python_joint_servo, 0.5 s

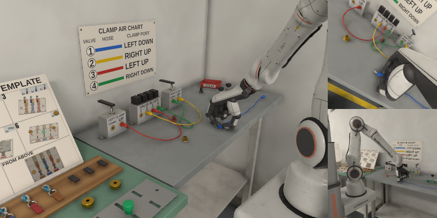R joints 35 0 136 51 34 -103, 476 -159 -4, 0 0 -100, 99 15 0, 0, tips 25 53 153, 26 80 155, 9 62 102, -14 57 91, -30 56 82. Torso joints 429. Base. Camera -99 674 479, 69 -62 -38, -67 -74 0
arm.servo_j([0.611, -0.008, 2.379, 0.896, 0.585, -1.789])
arm.gripper.move(0.000)
arm.move_thumb(0.025, 0.053, 0.153)
arm.move_index(0.026, 0.080, 0.155)
arm.move_middle(0.009, 0.062, 0.102)
arm.move_ring(-0.014, 0.057, 0.091)
arm.move_little(-0.030, 0.056, 0.082)
torso.move(0.429)
base.move(0.000, 0.000, 0.000)

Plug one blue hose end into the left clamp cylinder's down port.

arm.servo_j([0.611, -0.007, 2.381, 0.895, 0.583, -1.791])
arm.move_thumb(0.029, 0.079, 0.139)
arm.move_index(0.031, 0.056, 0.139)
arm.move_middle(0.009, 0.062, 0.093)
arm.move_ring(-0.014, 0.058, 0.083)
arm.move_little(-0.030, 0.058, 0.075)
